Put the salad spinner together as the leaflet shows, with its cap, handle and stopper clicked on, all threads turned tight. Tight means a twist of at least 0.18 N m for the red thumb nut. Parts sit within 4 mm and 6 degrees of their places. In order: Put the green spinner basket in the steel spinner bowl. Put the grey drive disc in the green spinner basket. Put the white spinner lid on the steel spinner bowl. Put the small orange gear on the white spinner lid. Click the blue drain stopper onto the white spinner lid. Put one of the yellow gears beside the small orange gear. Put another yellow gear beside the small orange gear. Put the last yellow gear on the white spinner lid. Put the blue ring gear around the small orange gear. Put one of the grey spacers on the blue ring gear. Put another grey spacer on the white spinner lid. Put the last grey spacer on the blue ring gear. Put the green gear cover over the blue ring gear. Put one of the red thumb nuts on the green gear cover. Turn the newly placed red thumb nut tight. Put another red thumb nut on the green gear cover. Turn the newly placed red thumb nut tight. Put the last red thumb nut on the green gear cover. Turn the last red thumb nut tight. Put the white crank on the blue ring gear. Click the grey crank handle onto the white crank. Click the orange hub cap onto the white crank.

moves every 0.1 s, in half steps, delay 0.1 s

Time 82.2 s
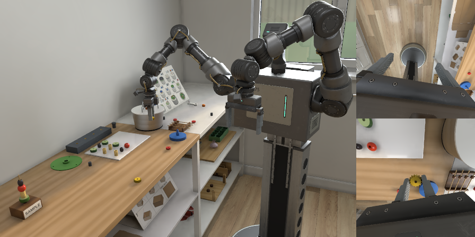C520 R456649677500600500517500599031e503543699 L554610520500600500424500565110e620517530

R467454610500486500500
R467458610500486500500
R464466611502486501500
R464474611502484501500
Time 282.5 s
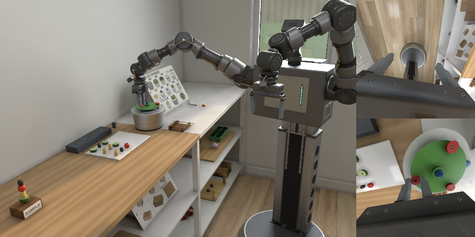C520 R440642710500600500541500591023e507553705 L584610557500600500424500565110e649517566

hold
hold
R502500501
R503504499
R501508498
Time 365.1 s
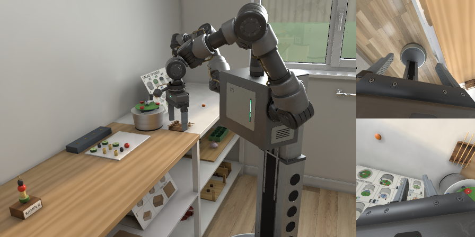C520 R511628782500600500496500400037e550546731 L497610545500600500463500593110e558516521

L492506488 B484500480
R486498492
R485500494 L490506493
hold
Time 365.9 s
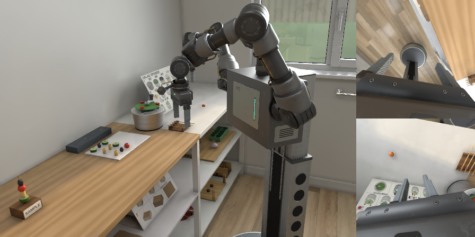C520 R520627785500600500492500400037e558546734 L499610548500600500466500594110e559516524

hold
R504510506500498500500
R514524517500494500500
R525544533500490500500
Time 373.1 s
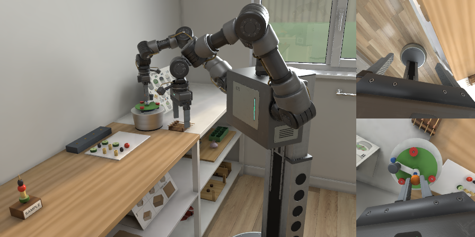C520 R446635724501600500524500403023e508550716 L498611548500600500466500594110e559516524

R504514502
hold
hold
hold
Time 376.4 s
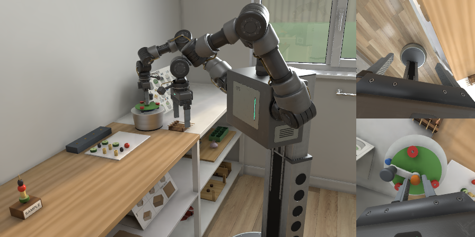C520 R446642724500600501524500403033e507553717 L499611548500600500466500594110e559516524

hold
R503484499
R503466499
R501440498
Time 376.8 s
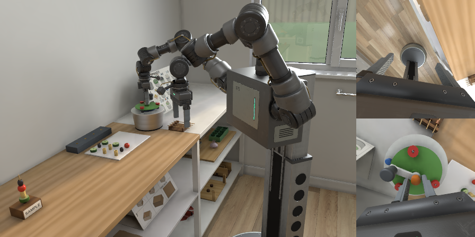C520 R446640725500600500524500403033e508551717 L498611548500600500466500594110e559516524

R503424497500500500514
R522416486
R543420473500500500524
R560434463
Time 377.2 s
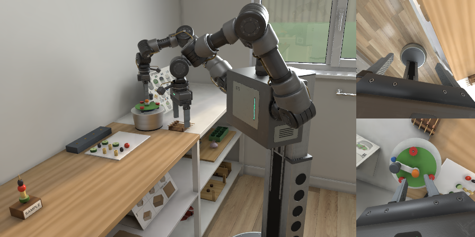C520 R449626723500600500524500403054e513543714 L498611548500600500466500594110e559516524

R564448463
R554464467
R536476477
R518488488499500497500
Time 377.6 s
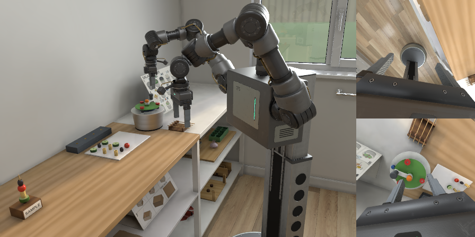C520 R460616717499600501524501403059e523538717 L499611548500600500466500594110e559516524

hold
hold
hold
hold
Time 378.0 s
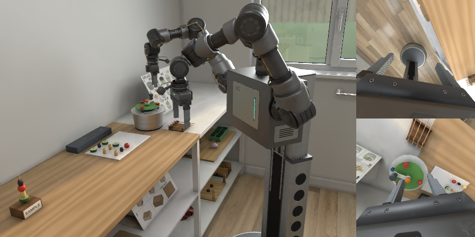C520 R461615716500600500524500403059e524537717 L498611548500600500466500594110e559516524

hold
R501500498
hold
hold
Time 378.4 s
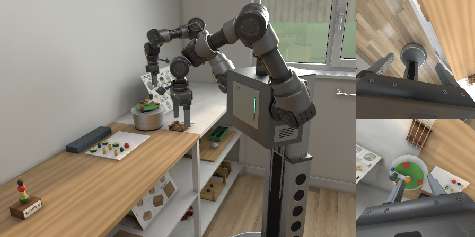C520 R461615716500600500524500403059e524537717 L498611548500600500466500594110e559516524

hold
hold
hold
hold
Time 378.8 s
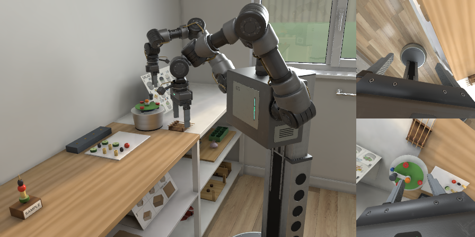C520 R461615716500600500524500403059e524537717 L498611548500600500466500594110e559516524

done
